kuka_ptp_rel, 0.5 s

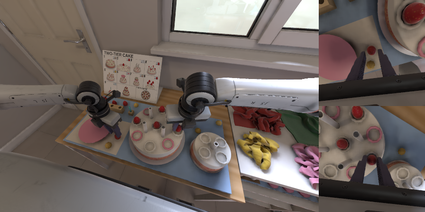R joints 92 18 -94 113 -101 83 -103, 395 1 147, 20 7 -98, 34 -94 0, 29. L joints 83 73 -100 129 -102 79 -133, 330 297 70, -1 0 -100, -18 -98 0, 36. Torso joints 305. Base. Camera 146 20 552, 64 17 -75, 26 -97 0

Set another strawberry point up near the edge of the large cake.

R: PTP_REL {A1 -1.07, A2 -0.10, A3 -1.06, A4 -0.15, A5 -1.49, A6 -0.85, A7 0.21}
R: GRIP(26.6)
L: PTP_REL {A1 -2.98, A2 -0.93, A3 -1.43, A4 -1.77, A5 -3.18, A6 -3.01, A7 0.01}
